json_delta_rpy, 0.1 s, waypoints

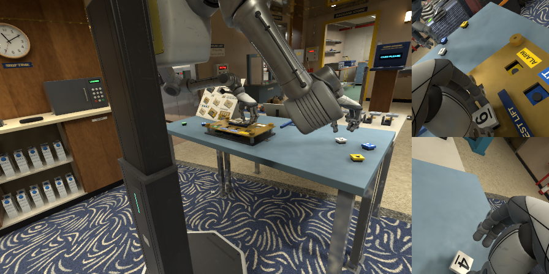R 560 -406 915, -1 0 -100, 75 -66 0, 44, tips 14 21 134, 26 81 136, 7 81 135, -11 43 72. L 459 -7 917, 0 1 -100, 0 100 1, 27, tips 15 -30 134, 26 -72 135, 6 -73 135, -11 -46 60. Base. Camera -352 -622 1196, 61 72 -33, 74 -66 -9

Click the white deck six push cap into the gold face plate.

{"right": {"position": {"x": 0.1, "y": 0.7, "z": -0.1}, "rotation": {"roll": 0.0, "pitch": -0.1, "yaw": 0.1}, "grip": 0.42, "thumb": {"thumb_x": 0.5, "thumb_y": 0.3, "thumb_z": 0.1}, "ring": {"ring_x": 0.0, "ring_y": 0.0, "ring_z": 0.1}}, "left": {"position": {"x": -0.1, "y": 0.2, "z": 0.0}, "rotation": {"roll": -0.2, "pitch": 0.0, "yaw": 0.2}, "grip": 0.12, "thumb": {"thumb_x": 2.0, "thumb_y": -20.0, "thumb_z": -6.0}, "index": {"index_x": -1.9, "index_y": 10.9, "index_z": -2.9}, "middle": {"middle_x": 0.7, "middle_y": 9.6, "middle_z": -3.3}, "ring": {"ring_x": -0.7, "ring_y": 0.4, "ring_z": 0.1}}, "base": {"forward": -0.1, "left": 0.4, "turn_left": 0.1}}
